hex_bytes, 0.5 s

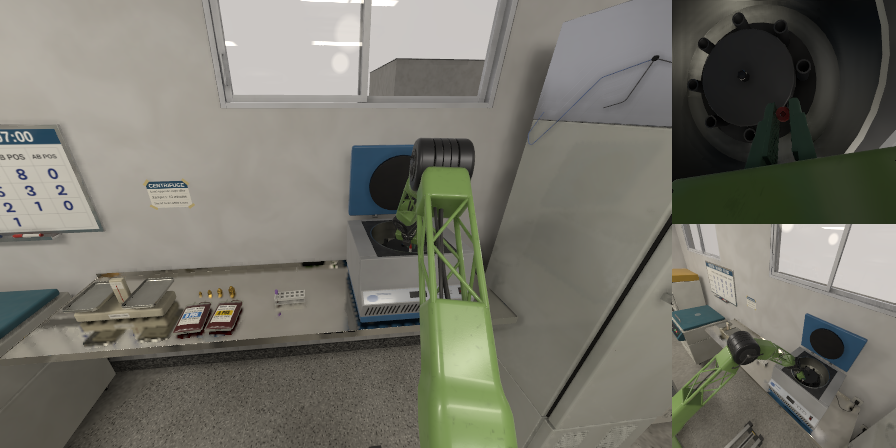R 367 622 1053, 32 82 48, 83 0 -55, 15. Base. Camera 951, 0 43 90, 100 0 0

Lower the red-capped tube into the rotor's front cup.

7678068D8800800800FFF800800800
